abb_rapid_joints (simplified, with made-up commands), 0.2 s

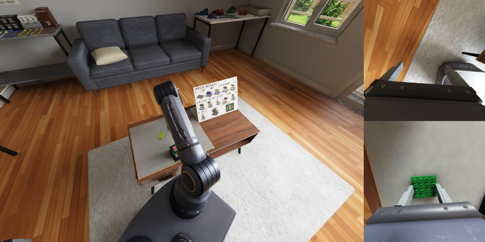R joints 13 59 -34 79 19 37 64, 481 -453 452, 0 0 -100, -95 30 0, 56. L joints 27 29 -5 97 -21 46 -17, 421 437 597, 0 0 -100, 0 -100 0, 110. Torso joints 227. Base. Head -49 50. Camera 23 -57 1244, 42 -48 -77, -75 -66 0
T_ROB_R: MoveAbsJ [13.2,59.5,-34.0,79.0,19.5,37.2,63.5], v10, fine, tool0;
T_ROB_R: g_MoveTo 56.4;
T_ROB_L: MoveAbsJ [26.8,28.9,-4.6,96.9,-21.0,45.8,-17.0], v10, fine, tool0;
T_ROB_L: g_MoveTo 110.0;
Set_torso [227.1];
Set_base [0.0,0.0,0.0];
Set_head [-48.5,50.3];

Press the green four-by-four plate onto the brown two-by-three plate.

T_ROB_R: MoveAbsJ [10.9,55.4,-35.6,81.2,18.4,39.5,64.1], v200, fine, tool0;
T_ROB_R: g_MoveTo 46.6;
Set_base [0.1,0.2,0.0];
